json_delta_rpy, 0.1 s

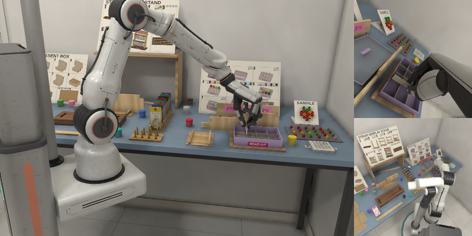R 680 -78 84, 3 -4 -100, 73 -69 5, 0, tips 21 56 176, 33 75 178, 9 75 178, -14 60 80, -31 60 72. Base. Camera -269 -928 543, 54 77 -34, 82 -57 1

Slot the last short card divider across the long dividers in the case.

{"arm": {"position": {"x": 0.6, "y": -0.1, "z": -0.6}}}
